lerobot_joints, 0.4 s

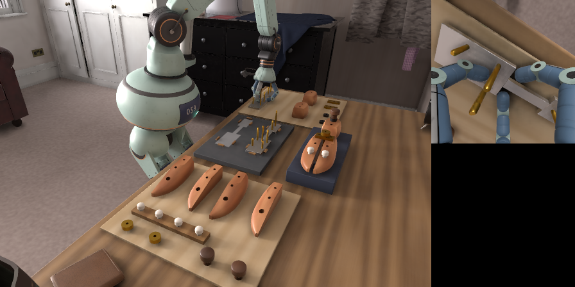R joints -50 41 117 -29 28 -13, 250 285 11, 0 -19 -98, 1 98 -19, 36, tips 0 -28 132, 22 13 132, -22 13 132. Torso joints 281. Base. Camera 698 -959 538, -42 76 -49, 88 48 0
{"j1.pos": -49.6, "j2.pos": 41.4, "j3.pos": 117.5, "j4.pos": -28.5, "j5.pos": 27.5, "j6.pos": -13.0, "grip.pos": 25, "thumb_x.pos": 0.0, "thumb_y.pos": -28.1, "thumb_z.pos": 132.5, "index_x.pos": 21.6, "index_y.pos": 12.5, "index_z.pos": 132.5, "middle_x.pos": -21.9, "middle_y.pos": 12.6, "middle_z.pos": 132.5, "t1.pos": 281.1, "forward.pos": 0.0, "left.pos": 0.0, "turn_left.pos": 0.0}

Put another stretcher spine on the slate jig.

{"j1.pos": -49.6, "j2.pos": 41.4, "j3.pos": 117.4, "j4.pos": -28.5, "j5.pos": 27.5, "j6.pos": -13.0, "grip.pos": 19, "thumb_x.pos": 0.0, "thumb_y.pos": -27.2, "thumb_z.pos": 132.5, "index_x.pos": 15.5, "index_y.pos": 8.9, "index_z.pos": 132.7, "middle_x.pos": -15.8, "middle_y.pos": 9.1, "middle_z.pos": 132.7, "t1.pos": 281.1, "forward.pos": 0.0, "left.pos": 0.0, "turn_left.pos": 0.0}
